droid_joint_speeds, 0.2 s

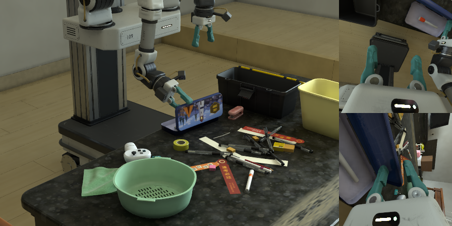R joints 0 60 -5 124 -8 -69 -82, 495 -196 527, 90 5 -44, 44 -3 90, 32. L joints -27 21 -1 112 0 48 27, 402 5 682, 0 0 -100, 0 -100 0, 72. Torso joints 373. Camera 1585 -1495 1225, -61 69 -39, 75 67 0

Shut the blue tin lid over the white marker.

[-0.01, -0.31, -0.02, 0.14, -0.17, 0.89, 0.18, 0.56, 0.00, 0.01, 0.00, -0.01, 0.00, 0.00, 0.00, 0.00, 0.000]
